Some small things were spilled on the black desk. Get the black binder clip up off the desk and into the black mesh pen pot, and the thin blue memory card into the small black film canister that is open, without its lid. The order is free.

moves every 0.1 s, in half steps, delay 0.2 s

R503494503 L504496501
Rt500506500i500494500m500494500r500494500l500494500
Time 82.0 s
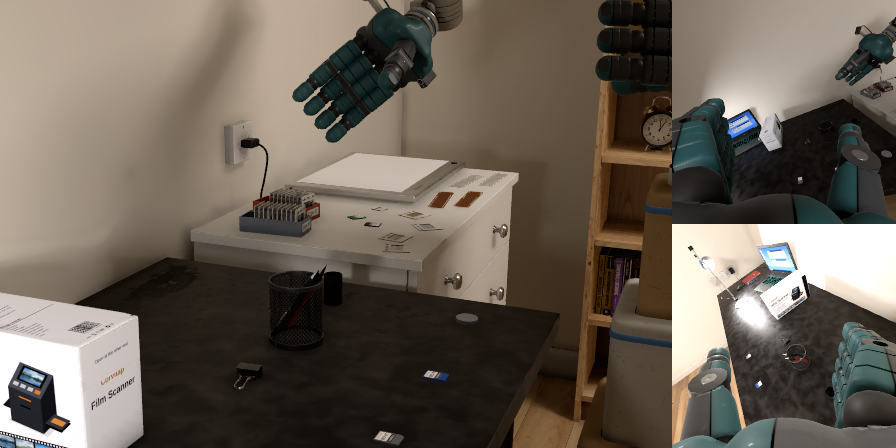C516 R508545604444550435446537575156t500404681i543593684m514593684r486593684l457593684e539466716 L579519501407506536535540585157t500597680i543407683m514407683r486407683l457407683e687520547

Rt500511500i500489500m500489500r500489500l500489500
R502494501t500511500i500489500m500489500r500489500l500489500
Rt500510499i500489500m500489500r500489500l500489500
Rt500509499i500489500m500489500r500489500l500489500
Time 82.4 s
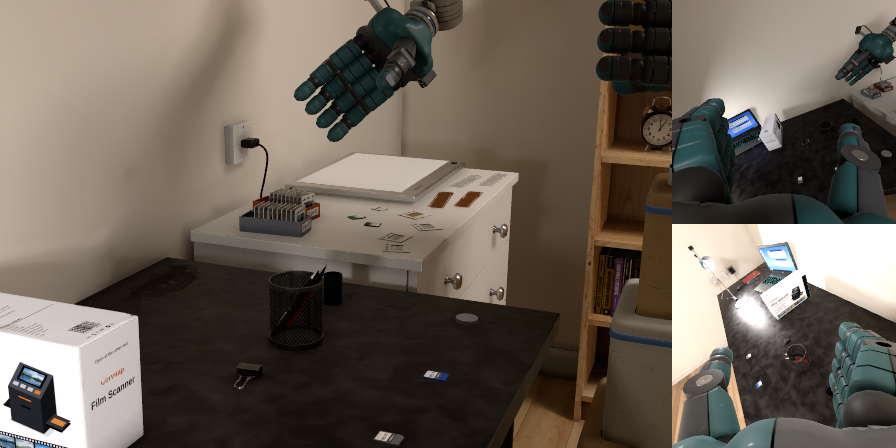C516 R508545604444550435446537575145t500412682i543584684m514584684r486584684l457584684e538465715 L579519501407506536535540585157t500597680i543407683m514407683r486407683l457407683e687520547

Rt500510499i500489499m500489499r500489499l500489499
Rt500510499i500490499m500490499r500490499l500490499
Rt500510500i500489500m500489500r500489500l500489500
R503494503t500511500i500488500m500488500r500488500l500488500
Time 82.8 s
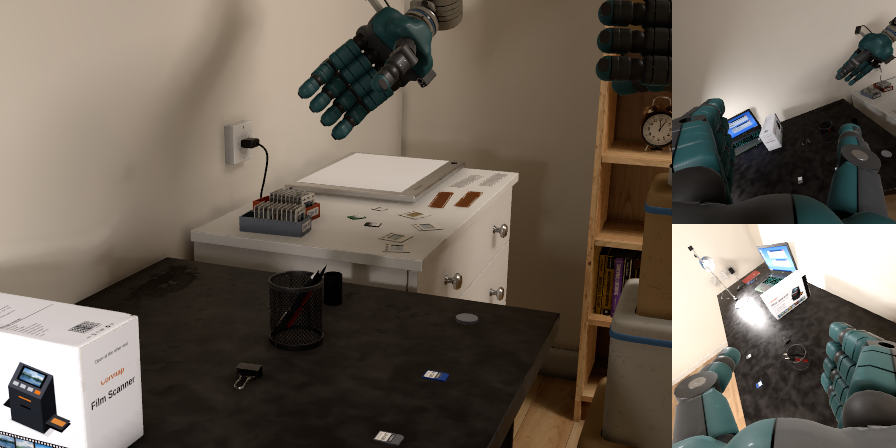C516 R508545604444550435446537575122t500423681i543571683m514571683r486571683l457571683e538465715 L579519501407506536535540585157t500597680i543407683m514407683r486407683l457407683e687520547

R504492506t500511500i500488500m500488500r500488500l500488500
R504492506t500511500i500488500m500488500r500488500l500488500
R505494504t500511500i500488500m500488500r500488500l500488500
Rt500511500i500488500m500488500r500488500l500488500
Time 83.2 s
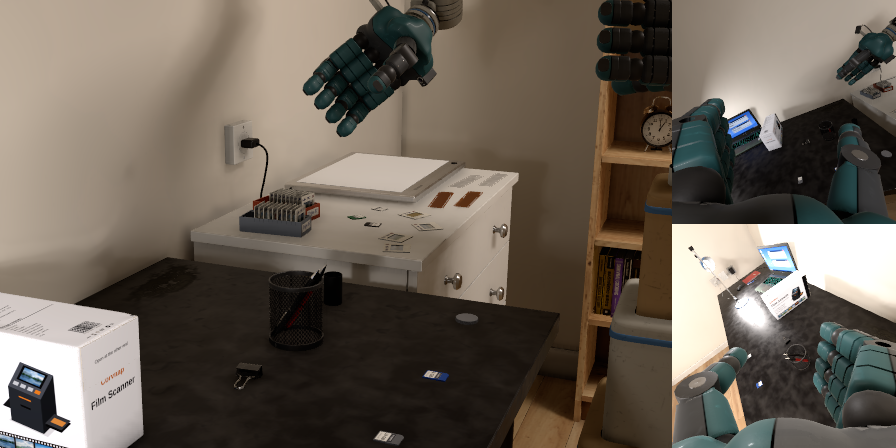C516 R508545604444550435446537575098t500434681i543558683m514558683r486558683l457558683e537463714 L579519501407506536535540585157t500597680i543407683m514407683r486407683l457407683e687520547

Rt500511500i500488500m500488500r500488500l500488500
Rt500511500i500488500m500488500r500488500l500488500
Rt500511500i500488500m500488500r500488500l500488500
R502494501t500512500i500488500m500488500r500488500l500488500
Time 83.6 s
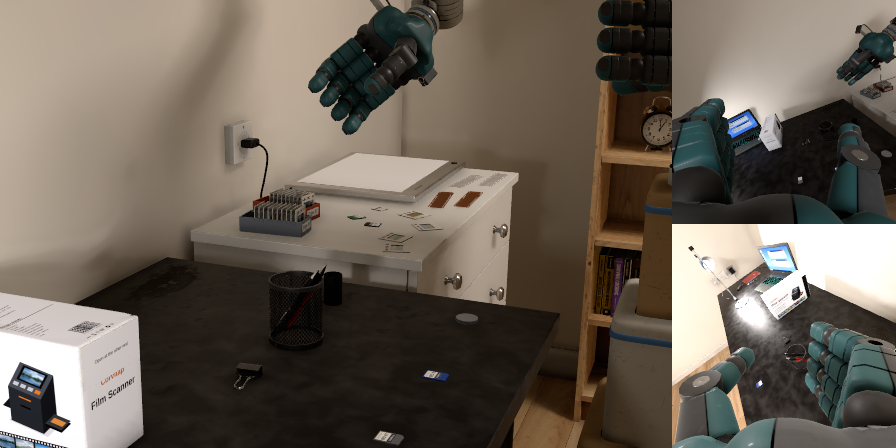C516 R508545604444550435446537575073t500444681i543544684m514544684r486544684l457544684e538463715 L579519501407506536535540585157t500597680i543407683m514407683r486407683l457407683e687520547

R498490499499500502500t500512500i500488500m500488500r500488500l500488500
R493488495499502504500t500512500i500495500m500495500r500495500l500495500
R491486490499504504500t500512500i500495500m500495500r500495500l500495500
R488482487497506503500t500513500i500496500m500496500r500496500l500496500
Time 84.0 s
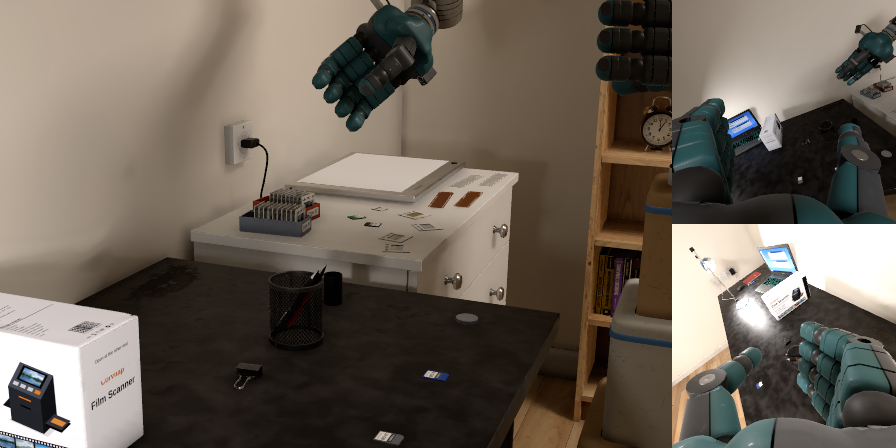C516 R507544603443549435446537575049t500456681i543531684m514531684r486531684l457531684e537464714 L579519501407506536535540585157t500597680i543407683m514407683r486407683l457407683e687520547

R486476482496506505500t500503499i500497500m500497500r500497500l500497500
R483474478498506506500t500513496i500492498m500492498r500492498l500492498
R482474474498506506500t500504500i500499500m500499500r500499500l500499500
R482472470496506505500t500508498i500497499m500497499r500497499l500497499
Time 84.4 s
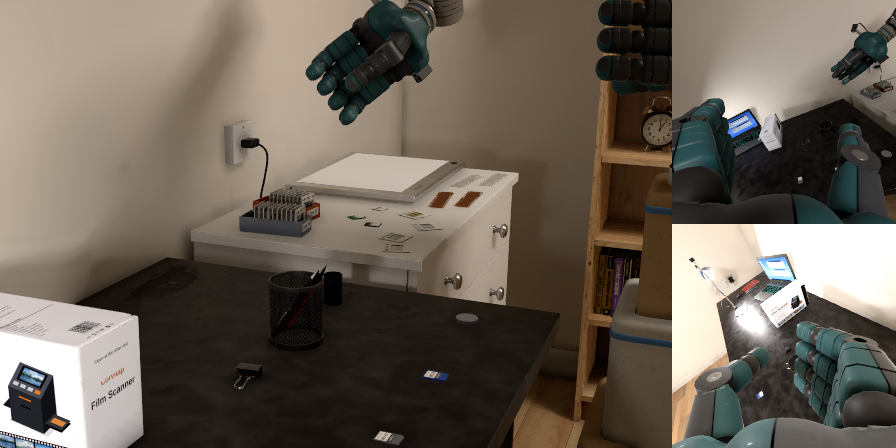C516 R503540599438546436448537577036t500465680i543527683m514527683r486527683l457527683e537469713 L579519501407506536535540585157t500597680i543407683m514407683r486407683l457407683e687520547

R482470468496508505500t500516496i500495499m500495499r500495499l500495499
R486470463499508504500t500499500i500502500m500502500r500502500l500502500
R491470456499506502500t500498502i500503501m500503501r500503501l500503501
R495470451498504499500
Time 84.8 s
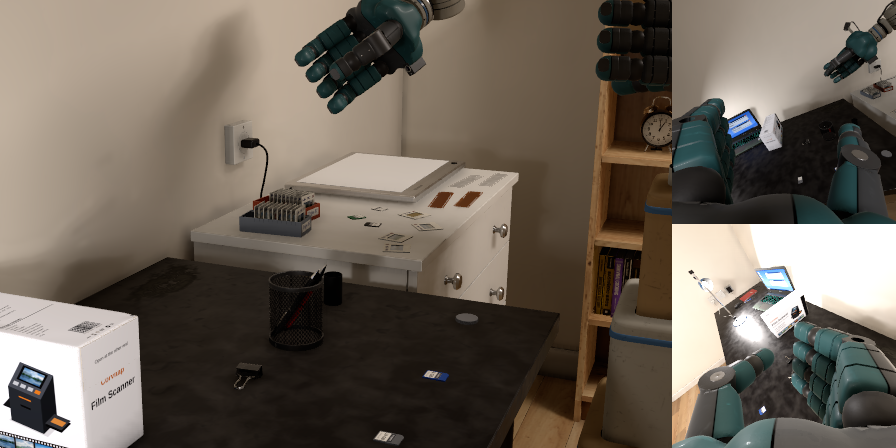C516 R498534590433543440452536580023t500475678i543524683m514524683r486524683l457524683e537481710 L579519501407506536535540585157t500597680i543407683m514407683r486407683l457407683e687520547

R499472451498506495500t500496502
R500480455497512486500
R505490459495516474500
R514500463494520466500
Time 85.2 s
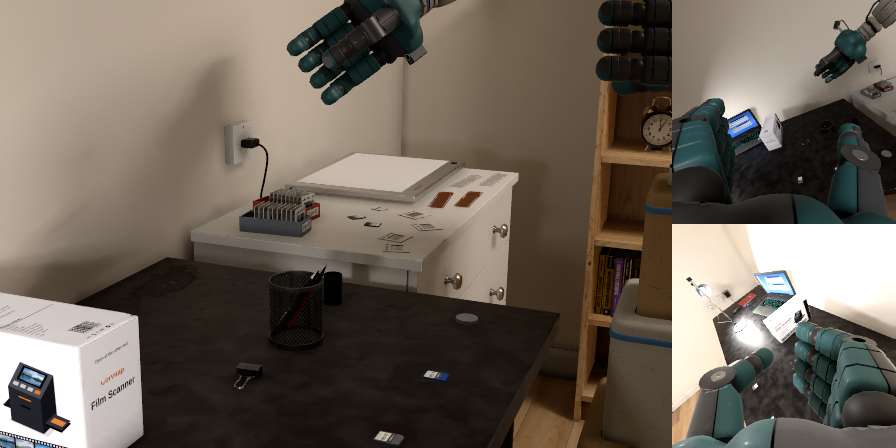C516 R497530580432546443458540582030t500470680i543527684m514527684r486527684l457527684e537496701 L579519501407506536535540585157t500597680i543407683m514407683r486407683l457407683e687520547

R523510462495522457500
R532520461497526452500
R539528459495530445500
R542538456492540437500
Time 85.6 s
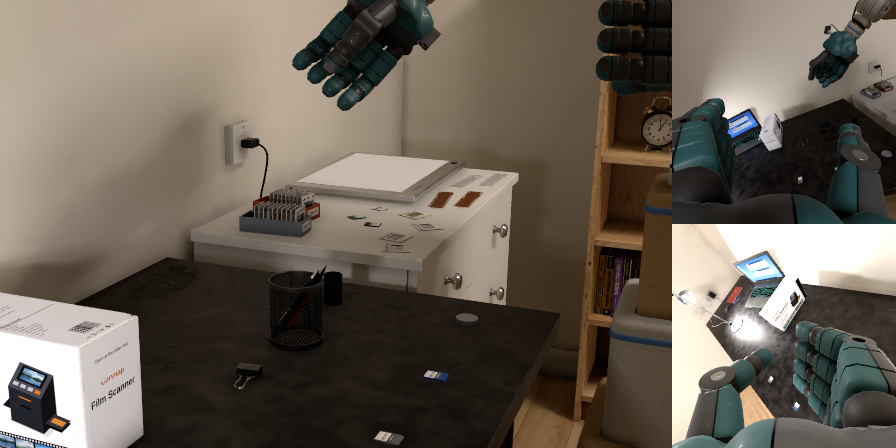C516 R501534572440564452487551585031t500470680i543527684m514527684r486527684l457527684e536509684 L579519501407506536535540585157t500597680i543407683m514407683r486407683l457407683e687521547

R535550453488556431500
R522556453486568435500
R509556459486570446500
R506556466489570455500
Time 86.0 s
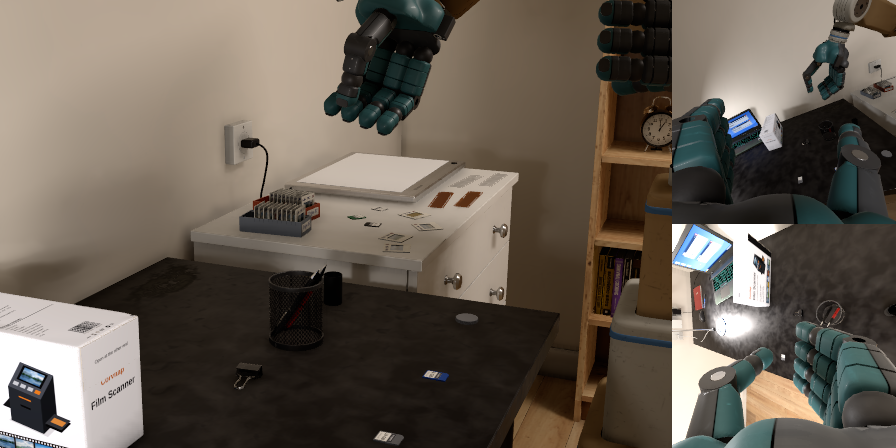C516 R509545561461585465546551573031t500470680i543527684m514527684r486527684l457527684e540521660 L579519500407506536535540585157t500597680i543407683m514407683r486407683l457407683e687521547

R511554470493568461500
R523550468496566464500
R532548467498562467500
R538544467501558470500
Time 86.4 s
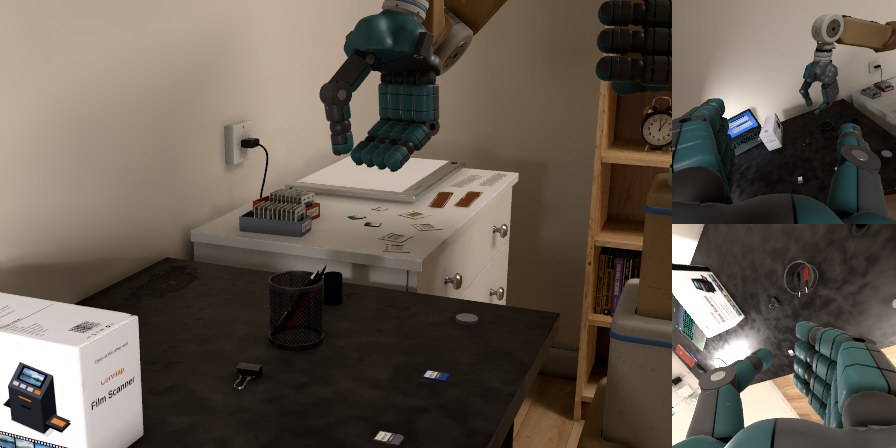C516 R511558554474594477588532534031t500470680i543527684m514527684r486527684l457527684e546526644 L579519501407506536535540585157t500597680i543407683m514407683r486407683l457407683e687521547

R542540469504554474500
R545534472505548476500
R548528475506542479500
R547524477506538483500
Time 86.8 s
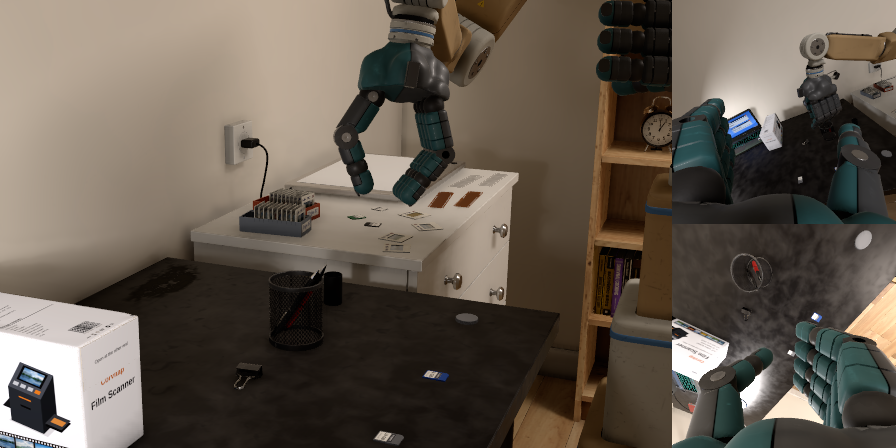C516 R520569547488598488599512494031t500470680i543527684m514527684r486527684l457527684e553529630 L579519500407506536535540585157t500597680i543407683m514407683r486407683l457407683e687521547

R544520480508532486500
R541514483507528488500
R535510487506522489500
R529508492505518491500
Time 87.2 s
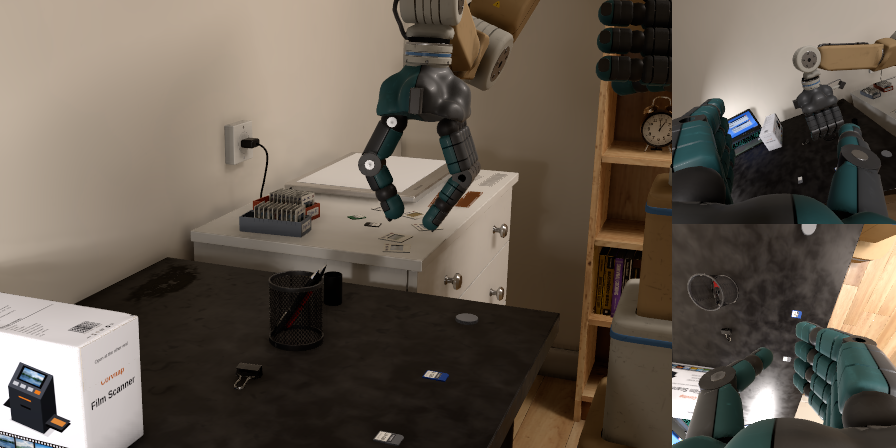C516 R530574542497600496595502469031t500470680i543527684m514527684r486527684l457527684e558529621 L579519500407506536535540585157t500597680i543407683m514407683r486407683l457407683e687521547

R524506494505512493500
R517500496503508497500
hold
hold
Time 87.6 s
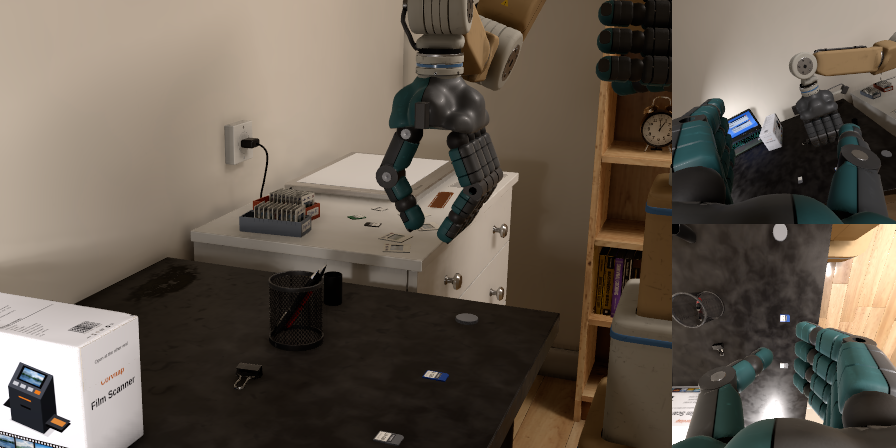C516 R534576540501600500591498459031t500470680i543527684m514527684r486527684l457527684e561528617 L579519500407506536535540585157t500597680i543407683m514407683r486407683l457407683e687521547

hold
R503510503
R504526501
R504548501
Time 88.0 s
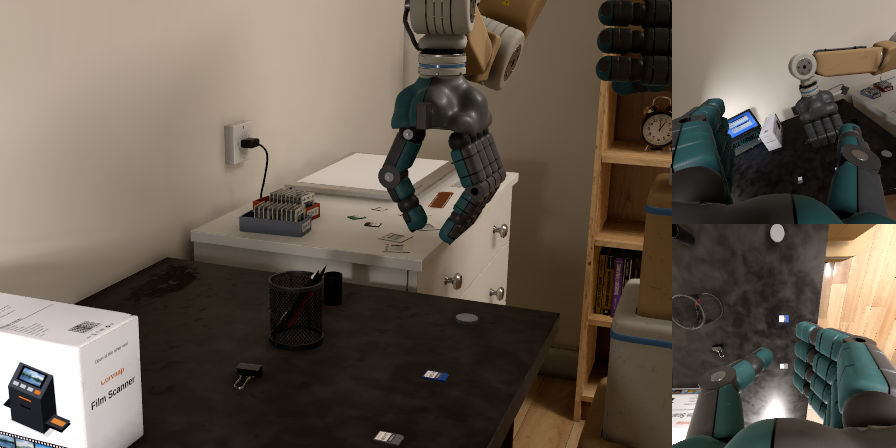C516 R534577540501600500591498459031t500470680i543527684m514527684r486527684l457527684e561529617 L579519501407506536535540585157t500597680i543407683m514407683r486407683l457407683e687521547

R502562501
R502576501
R502584501
R502586501
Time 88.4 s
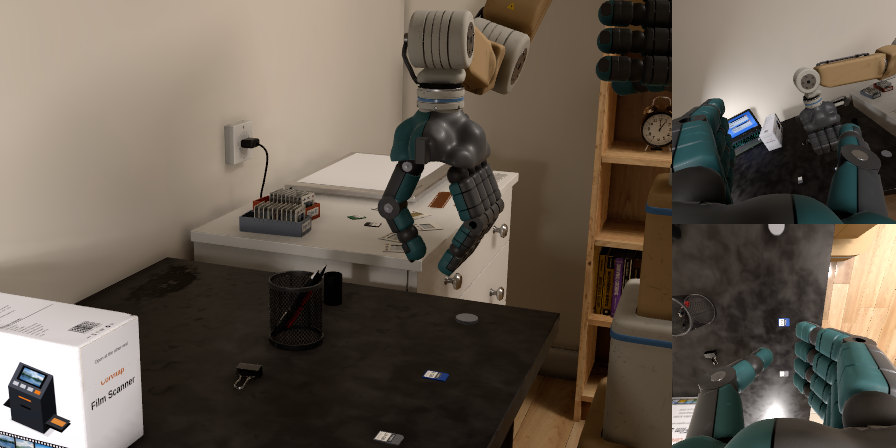C516 R534593540502600500591498459031t500470680i543527684m514527684r486527684l457527684e564531617 L579519500407506536535540585157t500597680i543407683m514407683r486407683l457407683e687521547

R504584501
R504578501
R504568501497500501500
R502544501
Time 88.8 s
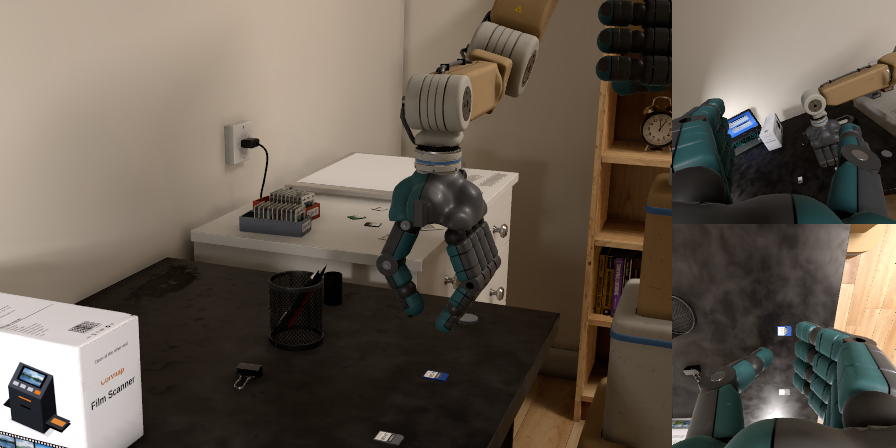C516 R535610540502600501591498459031t500470680i543527684m514527684r486527684l457527684e567531615 L579519500407506536535540585157t500597680i543407683m514407683r486407683l457407683e687521547

R502524501
R502508501
R503500503
hold
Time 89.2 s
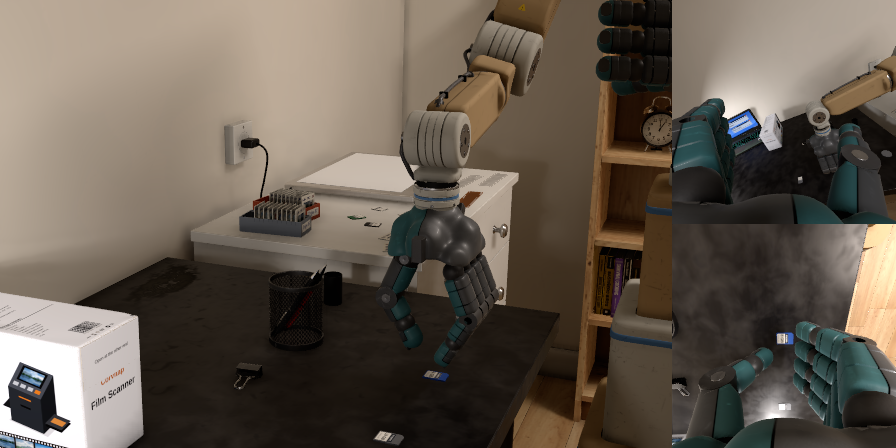C516 R534618540502600500591498459031t500470680i543527684m514527684r486527684l457527684e568531613 L579519500407506536535540585157t500597680i543407683m514407683r486407683l457407683e687521547

hold
hold
R507504505
R508514507
R511524511
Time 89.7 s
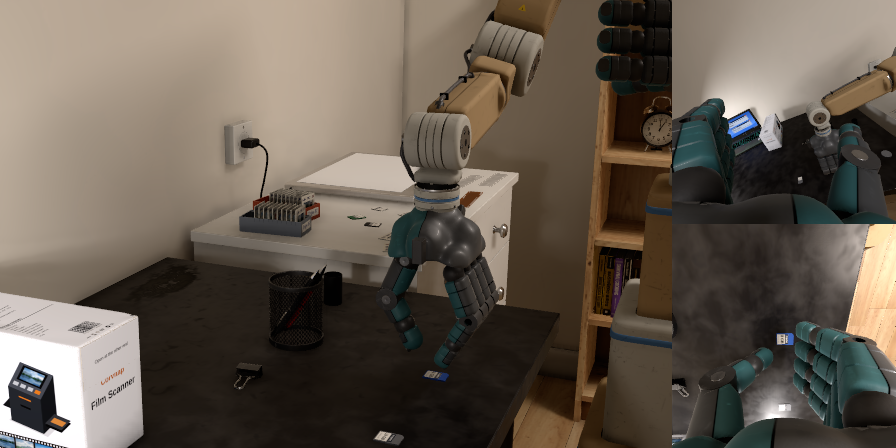C516 R534618540502600499591498459031t500470680i543527684m514527684r486527684l457527684e568531614 L579519501407506536535540585157t500597680i543407683m514407683r486407683l457407683e687521547

R510526508
R508524507
R505516504
R505508504
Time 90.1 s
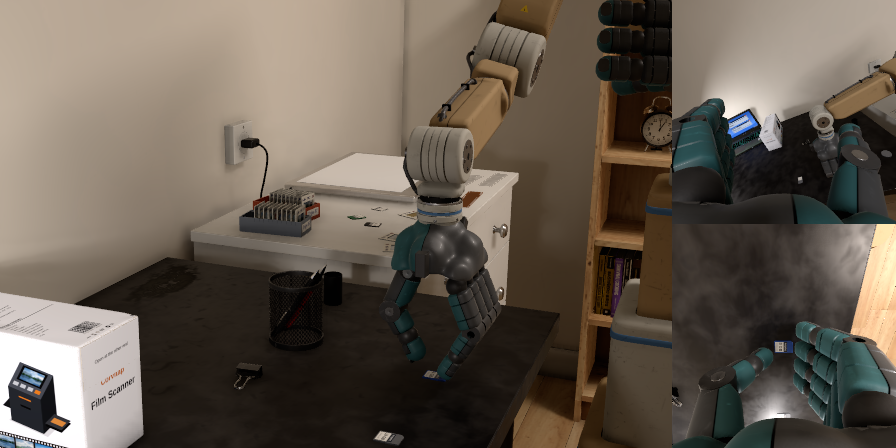C516 R536625542502600500591498459031t500470680i543527684m514527684r486527684l457527684e569531613 L579519501407506536535540585157t500597680i543407683m514407683r486407683l457407683e687521547

R504502501
hold
hold
hold
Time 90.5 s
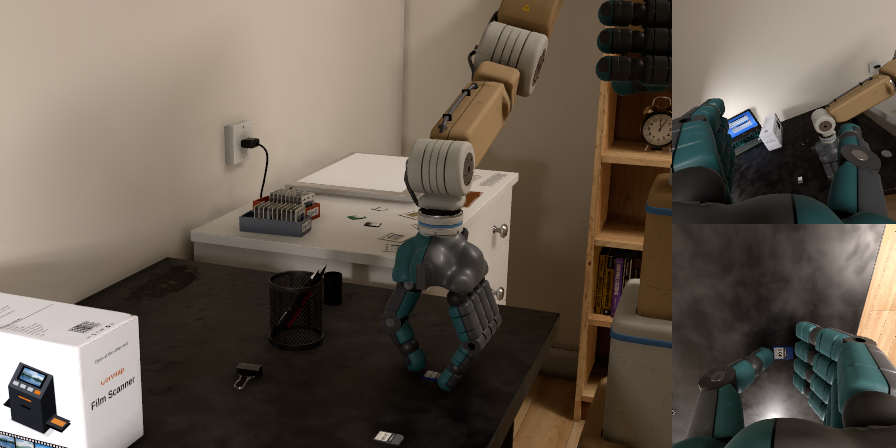C516 R536627542501600499591498459031t500470680i543527684m514527684r486527684l457527684e570531612 L579519501407506536535540585157t500597680i543407683m514407683r486407683l457407683e687521547

R503498503
R503500503
Rt500499500
R506500502
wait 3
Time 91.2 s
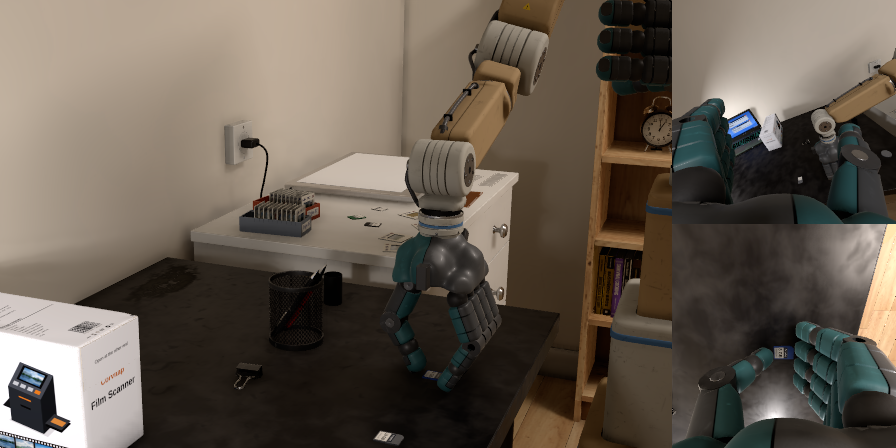C516 R536627542501600500591499459031t500470680i543527684m514527684r486527684l457527684e570530612 L579519501407506536535540585157t500597680i543407683m514407683r486407683l457407683e687521547

Rt500504500i500495500m500495500r500495500l500495500
hold
Ri500495500m500495500r500495500l500495500
Rt500504500i500495500m500495500r500495500l500495500
R506500502t500504500i500495500m500495500r500495500l500495500
Rt500504500i500495500m500495500r500495500l500495500
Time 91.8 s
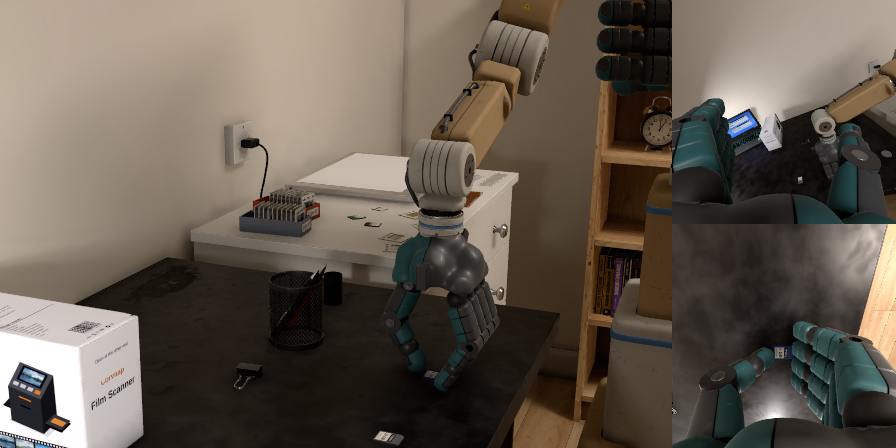C516 R536627542501600500591499459023t500472680i543521684m514521684r486521684l457521684e570530612 L579519501407506536535540585157t500597680i543407683m514407683r486407683l457407683e687521547

Rt500504500i500495500m500495500r500495500l500495500
Rt500504500i500495500m500495500r500495500l500495500
Rt500504500i500495500m500495500r500495500l500495500
Rt500504500i500495500m500495500r500495500l500495500
